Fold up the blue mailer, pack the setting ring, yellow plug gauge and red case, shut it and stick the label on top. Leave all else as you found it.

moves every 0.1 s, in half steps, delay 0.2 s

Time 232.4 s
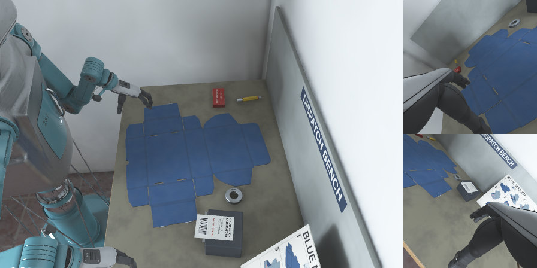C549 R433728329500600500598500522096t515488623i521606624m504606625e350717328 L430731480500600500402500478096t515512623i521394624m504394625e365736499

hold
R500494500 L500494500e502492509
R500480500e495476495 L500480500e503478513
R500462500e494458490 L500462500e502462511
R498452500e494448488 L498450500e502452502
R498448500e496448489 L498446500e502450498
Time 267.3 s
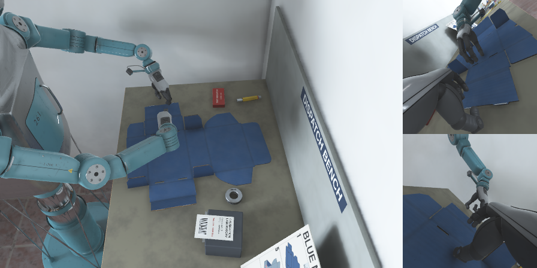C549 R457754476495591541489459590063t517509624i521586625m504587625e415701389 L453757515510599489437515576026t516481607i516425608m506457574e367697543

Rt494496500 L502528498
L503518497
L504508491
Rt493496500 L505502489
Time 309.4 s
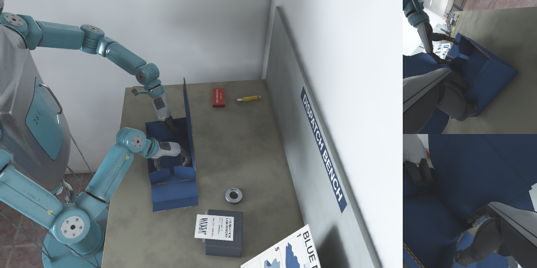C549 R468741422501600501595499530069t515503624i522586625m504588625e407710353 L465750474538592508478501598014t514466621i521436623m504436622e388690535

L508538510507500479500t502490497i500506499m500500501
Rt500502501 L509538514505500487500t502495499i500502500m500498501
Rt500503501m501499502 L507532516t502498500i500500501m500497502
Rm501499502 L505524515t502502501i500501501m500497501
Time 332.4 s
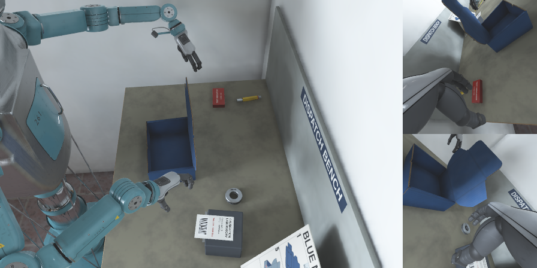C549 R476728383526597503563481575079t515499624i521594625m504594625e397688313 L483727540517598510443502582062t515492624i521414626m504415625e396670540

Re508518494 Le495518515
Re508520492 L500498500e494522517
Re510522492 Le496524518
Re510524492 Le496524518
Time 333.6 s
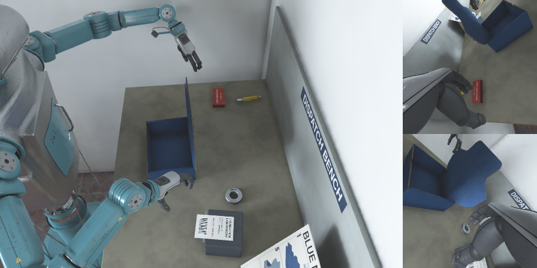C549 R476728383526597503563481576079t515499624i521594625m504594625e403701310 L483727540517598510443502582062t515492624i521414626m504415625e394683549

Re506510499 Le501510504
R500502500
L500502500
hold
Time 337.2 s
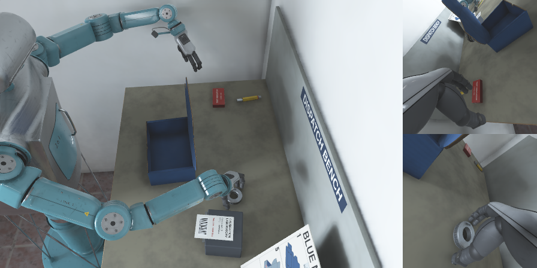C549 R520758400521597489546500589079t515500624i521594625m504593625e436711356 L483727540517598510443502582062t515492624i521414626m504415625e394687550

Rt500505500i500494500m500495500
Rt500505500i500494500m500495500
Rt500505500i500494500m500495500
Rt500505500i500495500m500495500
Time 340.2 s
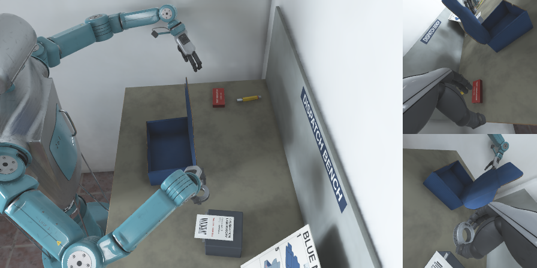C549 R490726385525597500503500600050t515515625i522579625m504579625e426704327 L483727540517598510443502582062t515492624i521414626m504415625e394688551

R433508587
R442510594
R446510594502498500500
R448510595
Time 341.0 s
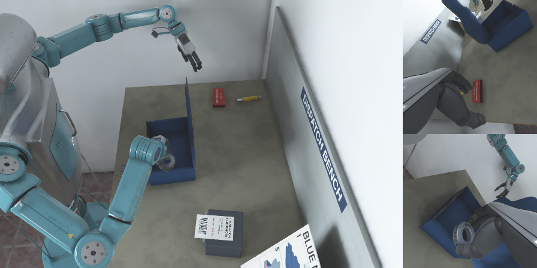C549 R463730420524597502492500600050t516515625i522579625m504579625e428712336 L483727540517598510443502582062t515492624i521414626m504415625e394688551

R475528539
R491510514
hold
hold
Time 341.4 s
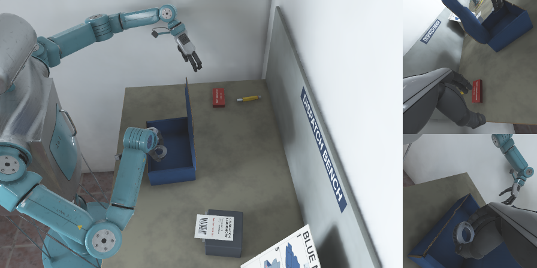C549 R456735432524597502491500600049t517515625i522579625m504579625e430717345 L483727540517598510443502582062t515492624i521414626m504415625e394688551

R502536498
R502572498t502540488m501486497
R500586498
R498576498498500500500
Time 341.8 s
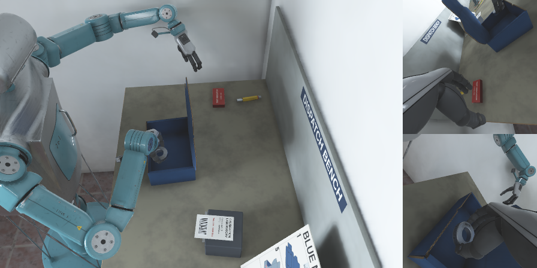C549 R456741432524597503491500600049t517515625i522579625m504579625e429718345 L483727540517598510443502582062t515492624i521414626m504415625e394688551

R498560500
R500540500
R500520500
hold
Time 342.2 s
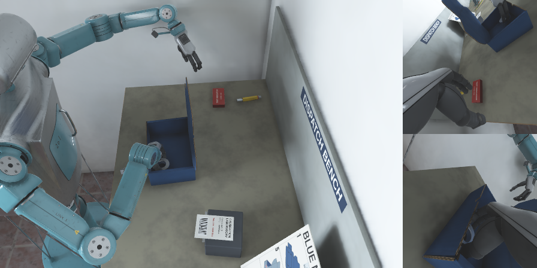C549 R456756432524597502491501600050t516515625i522579625m504579626e423724344 L483727540517598510443502582062t515492624i521414626m504415625e394688551

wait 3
R500500500t501521496i499486498m501492498
Rt499500500i500499500m500499500
Rt500499500i500501500m500501500
Rt500499500i500502500m500502500
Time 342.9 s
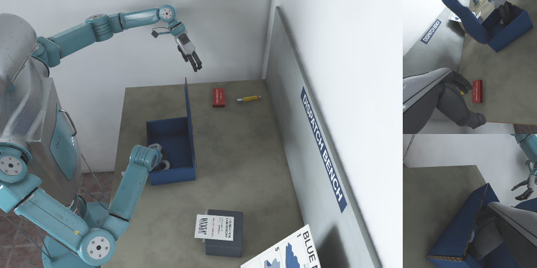C549 R456757432524597502491501600051t516514625i522580625m504579626e422725343 L483727540517598510443502582062t515492624i521414626m504415625e394688551

Rt501500500i500502500m500502500
Rt500499500i500503500m500503500
Rt500492499i500508500m500508500
Ri499508500
Rt500495500i499504500m500504500
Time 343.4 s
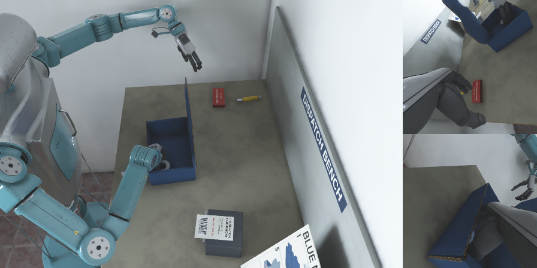C549 R456757432524597502491501600056t516511625i522583625m504582626e422725343 L483727540517598510443502582062t515492624i521414626m504415625e394688551

Rt500499501i499499500
Ri500498500m500499500
Rt500501500
hold
hold
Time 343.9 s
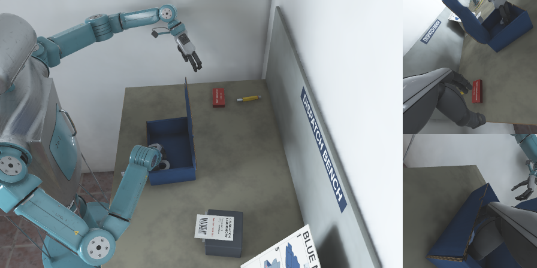C549 R456757432524597502491501600067t515505625i521588625m504588626e422725343 L483727540517598510443502582062t515492624i521414626m504415625e394688551

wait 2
R500466500
R500430500
R500406500
R502402492500502500500
R506414466503512503500
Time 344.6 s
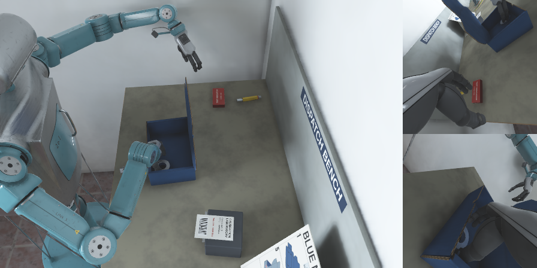C549 R456750432524597502491500600067t515505624i521588625m504588626e425723344 L483727540517598510443502582062t515492624i521414626m504415625e394688551

R511436435505522505500
R516460411505528505500
R516478401507532506500
R517486397507534506500
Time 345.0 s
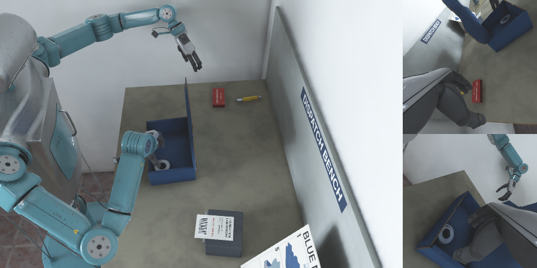C549 R457732425523597502499498600067t515505624i521588625m504588626e427716339 L483727540517598510443502582062t515492624i521414626m504415625e394688551

R517486397507534506500
R517486397507534506500
R516488403505530505500
R510492439503520505500
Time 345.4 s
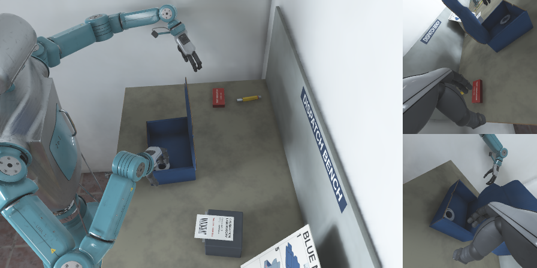C549 R461728403519598502523493597067t515505624i521588625m504588626e417711321 L483727540517598510443502582062t515492624i521414626m504415625e394688551

hold
hold
hold
R500500500 B500501499
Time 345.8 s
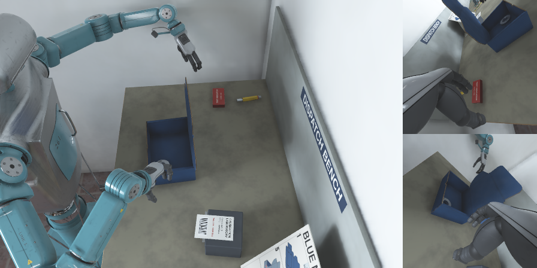C549 R462726390517599502538491592067t515505624i521588625m504588626e408706312 L483727540517598510443502582062t515492624i521414626m504415625e394688551

B502505491
B507514477
B512523460
B517531447
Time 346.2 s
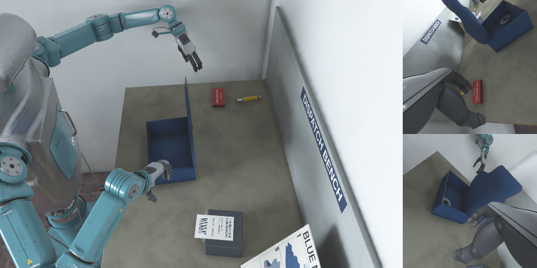C549 R462726389517599502539492592067t515505624i521588625m504588626e407706312 L484727540518598510444502583062t515492624i521414626m504415625e395688551

B520536438
B521538434
B520538434
B519535439
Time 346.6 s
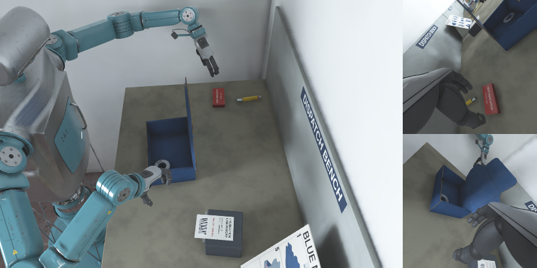C549 R460726385517599499552492585067t515505624i521588625m504588626e394706317 L505727530519598507457502590062t515492624i521414626m504415625e419688555

B516530448
B512522461
B507513477
L498498500500500500500 B502504492
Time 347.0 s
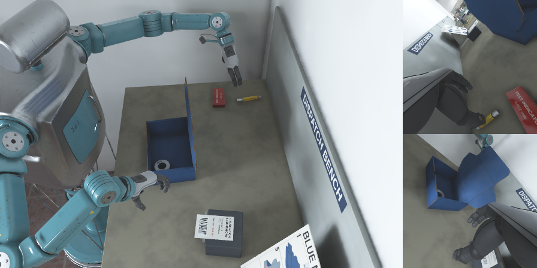C549 R457726381516599496567492574067t515505624i521588625m504588626e379706326 L528727515520598503475502597062t515492624i521414626m504415625e448688555

hold
hold
hold
hold
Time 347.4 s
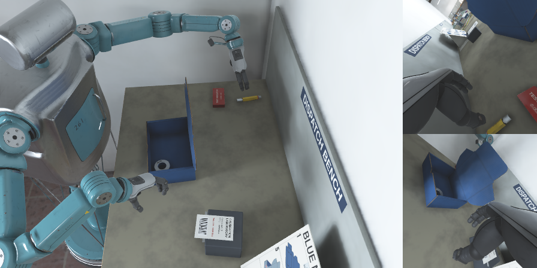C549 R456726380516599495570492571067t515505624i521588625m504588626e376706328 L532727511519598502479502598062t515492624i521414626m504415625e454688554

L500500500
Lt500503500i499496500m500508498
Lt500510500i497489500m500523487
Lt500516500i495483499m501538466
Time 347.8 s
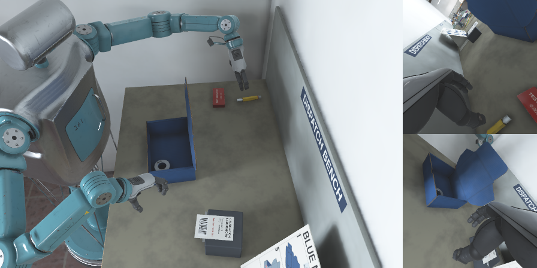C549 R456726380516599496570492571067t515505624i521588625m504588626e376706328 L532727511520598502479502598062t515492624i521414626m504415625e454688554

Lt500517499i495485498m502532459
Li497492498m502517469
Lm501504486
Lm501502493
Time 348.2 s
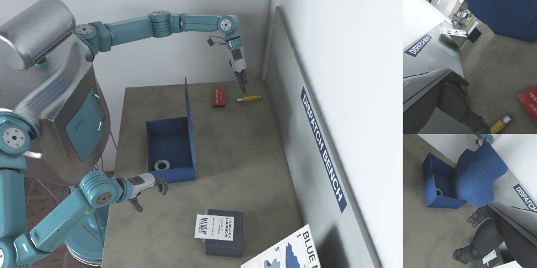C549 R456726380516599496570492571067t515505624i521588625m504588626e376706328 L532727511520598502479502598069t515510624i516396624m505455587e454688554

Lm500500495
L506508501501500496500t500492501i500504501m500500495
L523536507504500484500t500486501i500509501
L538562513508502475500t500486499i500511501m500500499
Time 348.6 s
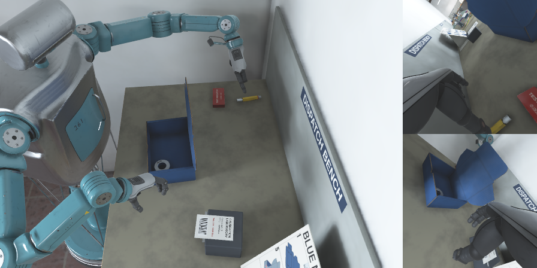C549 R456726380516599496570492571067t515505624i521588625m504588626e376706328 L533727511520598502479502598071t515512623i515395624m506457576e454688554

L546572514509502471500t500488494i500513496
L546572514509502469500t500488487i500513490
L546572514507500469500t501489485i501513483
L540562513506500473500t501490488i501511486
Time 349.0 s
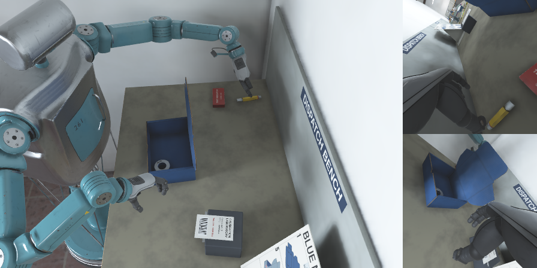C549 R456726380516599495570492571067t515505624i521588625m504588626e376706328 L541739514537593507480501598044t515494621i515411623m506457574e454693553

L523536509504500484500i501510493
Li500503498
L500500500500500498500t500495499i500504500
Lt500496499i500502499m500500499
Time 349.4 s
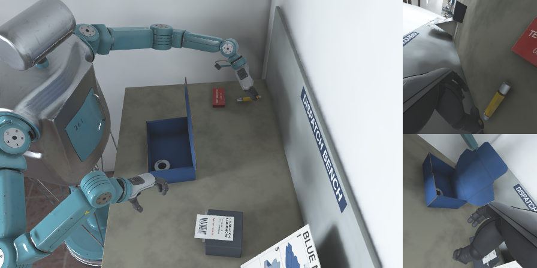C549 R456726380516599495570492571067t515505624i521588625m504588626e376706328 L548750516550586510481500598025t516482607i516426608m506457574e454700550

Lt500501500i500501500m500499500
Lt500499500i500501500m500500501
L500498500t500497499i501506498m500500499
L500496498t500499500i500501500m500501500
L498496498
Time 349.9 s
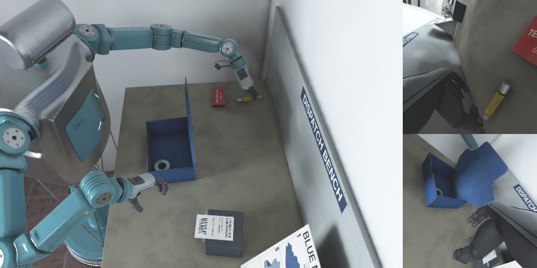C549 R456726380516599495570492571067t515505624i521588625m504588626e376706328 L548750516551586510481500598022t516480606i517428607m506456574e453700550

Lt501500501m500500501
hold
hold
L498530520
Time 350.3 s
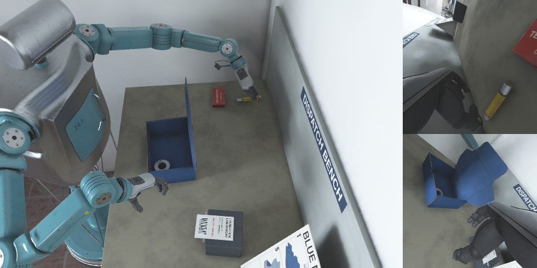C549 R456726380516599495570492571067t515505624i521588625m504588626e376706328 L548749515551586510481500598019t517478606i517429607m506457574e453700551

L494558536500502500500
L494566527
L498554510
L498532500
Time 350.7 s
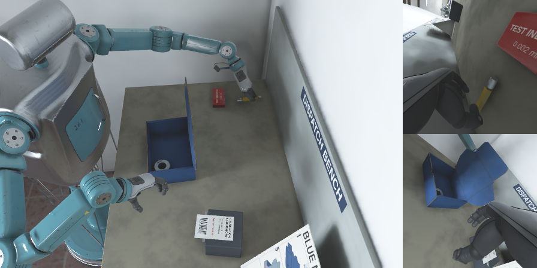C549 R456726380516599495570492571067t515505624i521588625m504588626e376706328 L547757520551586509481500598019t517477607i517429607m506457575e452702550

hold
hold
hold
Lt500497500i500502500
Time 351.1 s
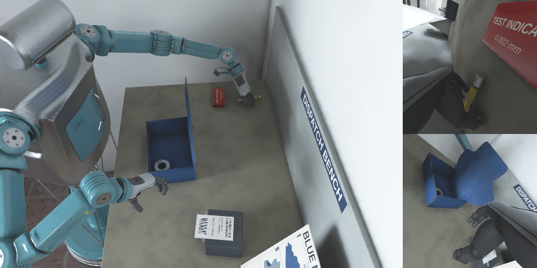C549 R456726380516599495570492571067t515505624i521588625m504588626e376706328 L547762520551586509482500598019t517477607i517429607m506457575e452706548

Lt500495500i500505500
hold
Li500505500
Lt500498500i500505500
Li500505500
